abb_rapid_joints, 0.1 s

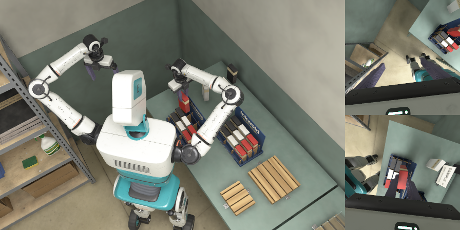R joints 122 29 -105 103 -65 86 16, 425 -106 254, 4 -1 -100, 79 -61 4, 27. L joints -10 138 40 102 -38 98 -143, 347 269 411, 0 0 -100, 0 -100 0, 128. Torso joints 405. Base. Camera -558 -428 1716, 50 20 -84, 25 -96 -8
T_ROB_R: MoveAbsJ [121.9,29.2,-104.8,102.6,-64.9,86.0,16.3], vmax, fine, tool0;
T_ROB_R: g_MoveTo 27.2;
T_ROB_L: MoveAbsJ [-9.6,137.9,39.9,101.7,-38.2,98.0,-142.6], vmax, fine, tool0;
T_ROB_L: g_MoveTo 128.0;
Set_torso [405.3];
Set_base [0.0,0.0,0.0];

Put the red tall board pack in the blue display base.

T_ROB_R: MoveAbsJ [126.0,37.3,-106.8,112.8,-63.7,86.2,21.7], vmax, fine, tool0;
T_ROB_R: g_MoveTo 0.1;
T_ROB_L: MoveAbsJ [-9.6,138.1,40.0,101.6,-38.2,98.1,-142.6], vmax, fine, tool0;
Set_torso [404.3];
Set_base [0.1,0.0,0.0];
